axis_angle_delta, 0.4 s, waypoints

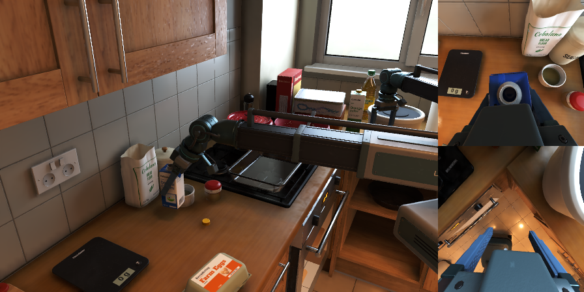R 794 -169 126, 0 0 -100, 0 -100 0, 80. L 528 782 158, 30 41 -86, 81 -58 0, 54. Camera -406 865 718, 88 -23 -42, -25 -97 -1

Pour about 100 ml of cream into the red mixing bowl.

right position: 0.0 0.0 0.0; rotation: 0.83 -0.56 0.00 0.1
left position: 5.7 -8.5 0.0; rotation: -0.03 -0.02 -1.00 7.5; gripper: 5.1
